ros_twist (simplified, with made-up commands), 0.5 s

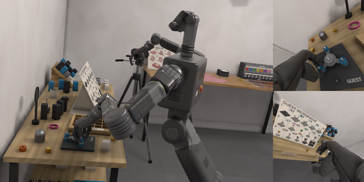R 421 -442 313, 0 1 -100, 99 11 0, 47, tips 15 16 124, 24 78 125, 6 78 126, -10 41 66, -21 39 60. L 358 321 53, 0 0 -100, -75 -66 0, 13, tips 15 -31 124, 24 -59 126, 7 -59 126, -10 -43 56, -22 -42 51. Base. Camera -297 1441 690, 33 -90 -27, -92 -38 14

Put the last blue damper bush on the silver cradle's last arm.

right_twist: {linear: {x: 0.147, y: 0.011, z: -0.138}, angular: {x: 0.00, y: -0.01, z: -0.03}}
right_gripper: {position: 0.070}
right_thumb: {thumb_x: 0.000, thumb_y: -0.014, thumb_z: 0.000}
right_index: {index_x: 0.000, index_y: 0.013, index_z: 0.000}
right_middle: {middle_x: 0.000, middle_y: 0.012, middle_z: 0.000}
right_ring: {ring_x: 0.000, ring_y: 0.000, ring_z: 0.000}
right_little: {little_x: 0.000, little_y: 0.000, little_z: 0.000}
left_twist: {linear: {x: 0.001, y: -0.001, z: 0.043}, angular: {x: 0.00, y: 0.00, z: -0.05}}
left_gripper: {position: 0.021}
left_thumb: {thumb_x: 0.000, thumb_y: 0.026, thumb_z: 0.005}
left_index: {index_x: 0.003, index_y: -0.019, index_z: 0.003}
left_middle: {middle_x: 0.000, middle_y: -0.020, middle_z: 0.005}
left_ring: {ring_x: 0.000, ring_y: 0.000, ring_z: 0.000}
left_little: {little_x: 0.000, little_y: 0.000, little_z: 0.000}
cmd_vel: {linear: {x: 0.000, y: 0.000}, angular: {z: 0.000}}
